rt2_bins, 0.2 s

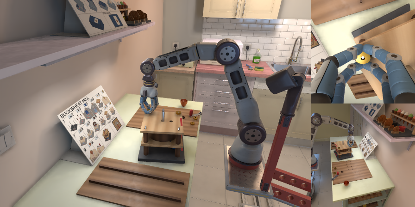R 849 11 197, 0 0 -100, -97 23 0, 0, tips 19 -5 145, 18 7 145, -18 4 145, -18 -5 145. Base. Camera 552 1035 746, 22 -88 -43, -97 -25 1

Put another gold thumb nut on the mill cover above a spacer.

0 128 128 127 128 128 39 255 128 129 128 128 125 127 128 126 127 128 130 126 128 128 128
